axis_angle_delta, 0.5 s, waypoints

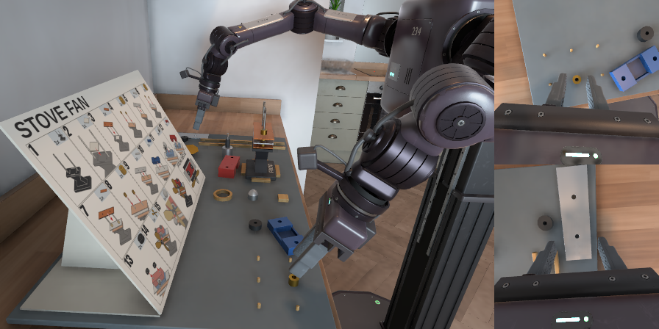R 670 -265 62, 28 -1 -96, 2 -100 1, 63. L 410 412 63, 44 -12 -89, -26 -97 0, 30. Base. Camera 499 789 381, -1 -91 -40, -100 -2 5

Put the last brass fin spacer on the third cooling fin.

right position: 0.0 0.0 0.0; rotation: 0.95 0.29 0.04 0.1
left position: 0.2 -0.2 -3.4
base: 0.0 0.0 0.0
